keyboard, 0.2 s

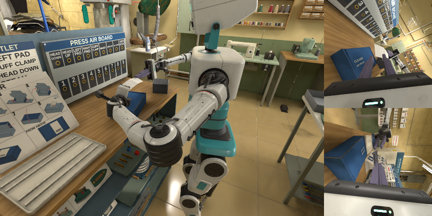R -142 348 991, -55 9 -83, -16 -99 -1, 0. L -181 364 812, -5 16 99, 33 -93 17, 34. Base. Camera 525, 1 49 87, 100 -3 0

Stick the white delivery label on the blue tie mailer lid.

R> a1 r6 s6 k1 q2 L> d10 r1 s6 i6 q8 l10
